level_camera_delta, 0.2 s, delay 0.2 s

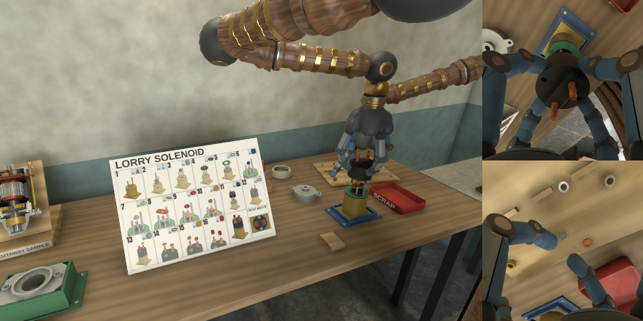R 469 528 987, 0 100 0, 43 0 -90, 25, tips 0 -22 163, 146 0 158, 0 22 163, -147 0 157. L 359 382 754, 0 100 0, 99 0 16, 65, tips 0 41 179, 42 0 178, 0 -43 178, -43 0 179. Base. Camera 569, -1 43 90, 100 3 0

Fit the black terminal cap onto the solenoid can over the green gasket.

R500500500500500500499t500500500i500500500m500500500r499500500 L500507500500500500485t500485495i479500492m499521492r523503491 B500500500
